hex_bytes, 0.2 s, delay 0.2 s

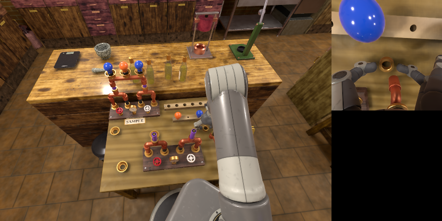R 271 908 484, 1 100 0, 100 -1 10, 48, tips 0 -36 157, 30 125 157, 0 35 160, -30 125 157. Base. Head 32 55. Camera 922, 0 82 57, 100 0 0

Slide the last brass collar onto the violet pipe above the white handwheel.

800800800800800800AE3800800800800800800800800800800800800800800800800800
